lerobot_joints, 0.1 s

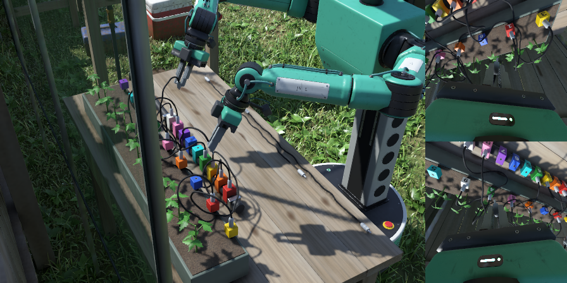R joints 102 31 -92 90 78 -75 28, 725 -113 271, 47 9 -88, -50 85 -18, 11. L joints 108 37 -101 77 87 -68 13, 793 246 286, 49 -6 -87, 44 88 19, 11. Torso joints 589. Base. Camera 1281 1196 1123, -36 -70 -61, -88 47 -1
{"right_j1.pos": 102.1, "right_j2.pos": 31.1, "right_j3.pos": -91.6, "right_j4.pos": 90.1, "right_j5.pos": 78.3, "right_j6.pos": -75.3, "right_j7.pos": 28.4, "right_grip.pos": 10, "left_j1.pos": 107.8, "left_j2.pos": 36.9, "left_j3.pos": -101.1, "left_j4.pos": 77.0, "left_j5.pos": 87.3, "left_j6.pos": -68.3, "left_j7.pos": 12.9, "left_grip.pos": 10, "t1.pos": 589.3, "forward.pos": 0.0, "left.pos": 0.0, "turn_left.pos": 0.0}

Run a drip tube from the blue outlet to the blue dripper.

{"right_j1.pos": 98.8, "right_j2.pos": 31.3, "right_j3.pos": -92.2, "right_j4.pos": 97.1, "right_j5.pos": 69.9, "right_j6.pos": -70.6, "right_j7.pos": 42.3, "right_grip.pos": 0, "left_j1.pos": 107.0, "left_j2.pos": 37.0, "left_j3.pos": -102.1, "left_j4.pos": 78.6, "left_j5.pos": 84.3, "left_j6.pos": -61.5, "left_j7.pos": 21.2, "left_grip.pos": 0, "t1.pos": 588.8, "forward.pos": 0.0, "left.pos": 0.1, "turn_left.pos": 0.0}
